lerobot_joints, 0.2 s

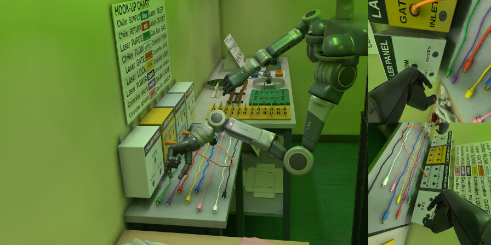R joints 85 104 -114 114 55 -9 -16, 497 -335 200, 63 -34 -70, 48 88 0, 10, tips 15 29 124, 15 64 125, 6 44 75, -10 40 66, -21 39 60. L joints 32 30 -43 86 -23 -69 -5, 597 347 108, 11 70 -70, -99 9 -6, 9, tips 15 -30 124, 15 -63 125, 6 -44 74, -10 -40 66, -22 -39 60. Torso joints 647. Base. Camera 266 1499 730, 23 -91 -34, -97 -21 -8
{"right_j1.pos": 84.9, "right_j2.pos": 103.8, "right_j3.pos": -114.3, "right_j4.pos": 113.6, "right_j5.pos": 54.5, "right_j6.pos": -8.6, "right_j7.pos": -16.5, "right_grip.pos": 10, "right_thumb_x.pos": 14.8, "right_thumb_y.pos": 28.9, "right_thumb_z.pos": 124.3, "right_index_x.pos": 15.3, "right_index_y.pos": 64.2, "right_index_z.pos": 125.4, "right_middle_x.pos": 6.1, "right_middle_y.pos": 43.6, "right_middle_z.pos": 74.5, "right_ring_x.pos": -9.8, "right_ring_y.pos": 40.1, "right_ring_z.pos": 66.0, "right_little_x.pos": -21.3, "right_little_y.pos": 38.8, "right_little_z.pos": 59.9, "left_j1.pos": 32.4, "left_j2.pos": 30.2, "left_j3.pos": -43.4, "left_j4.pos": 85.9, "left_j5.pos": -23.0, "left_j6.pos": -68.8, "left_j7.pos": -5.0, "left_grip.pos": 9, "left_thumb_x.pos": 15.1, "left_thumb_y.pos": -29.8, "left_thumb_z.pos": 124.0, "left_index_x.pos": 15.4, "left_index_y.pos": -63.4, "left_index_z.pos": 125.5, "left_middle_x.pos": 6.4, "left_middle_y.pos": -43.6, "left_middle_z.pos": 74.2, "left_ring_x.pos": -9.9, "left_ring_y.pos": -40.3, "left_ring_z.pos": 66.0, "left_little_x.pos": -21.5, "left_little_y.pos": -39.0, "left_little_z.pos": 59.7, "t1.pos": 646.5, "forward.pos": 0.0, "left.pos": 0.0, "turn_left.pos": 0.0}

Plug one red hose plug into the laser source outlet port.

{"right_j1.pos": 86.9, "right_j2.pos": 101.2, "right_j3.pos": -110.7, "right_j4.pos": 114.2, "right_j5.pos": 54.7, "right_j6.pos": -14.5, "right_j7.pos": -16.7, "right_grip.pos": 11, "right_thumb_x.pos": 14.5, "right_thumb_y.pos": 28.7, "right_thumb_z.pos": 124.9, "right_index_x.pos": 14.7, "right_index_y.pos": 64.5, "right_index_z.pos": 125.6, "right_middle_x.pos": 5.7, "right_middle_y.pos": 43.5, "right_middle_z.pos": 74.3, "right_ring_x.pos": -9.9, "right_ring_y.pos": 40.0, "right_ring_z.pos": 66.1, "right_little_x.pos": -21.1, "right_little_y.pos": 38.8, "right_little_z.pos": 60.0, "left_j1.pos": 28.6, "left_j2.pos": 31.5, "left_j3.pos": -43.3, "left_j4.pos": 76.6, "left_j5.pos": -27.3, "left_j6.pos": -66.4, "left_j7.pos": 3.9, "left_grip.pos": 9, "left_thumb_x.pos": 15.1, "left_thumb_y.pos": -29.8, "left_thumb_z.pos": 124.0, "left_index_x.pos": 14.7, "left_index_y.pos": -64.1, "left_index_z.pos": 124.9, "left_middle_x.pos": 6.3, "left_middle_y.pos": -43.5, "left_middle_z.pos": 73.9, "left_ring_x.pos": -9.9, "left_ring_y.pos": -40.3, "left_ring_z.pos": 66.1, "left_little_x.pos": -21.3, "left_little_y.pos": -39.0, "left_little_z.pos": 59.8, "t1.pos": 647.3, "forward.pos": 0.0, "left.pos": 0.0, "turn_left.pos": 0.0}
